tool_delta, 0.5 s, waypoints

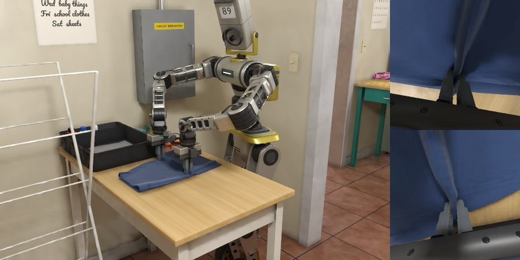R -171 613 1642, -1 100 -1, -79 -1 -61, 9. L -38 615 1471, -1 100 0, 80 1 60, 8. Base. Camera 631, 0 28 96, 100 1 0

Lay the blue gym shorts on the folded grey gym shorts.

R498498465501500500496 L500499459499499499498
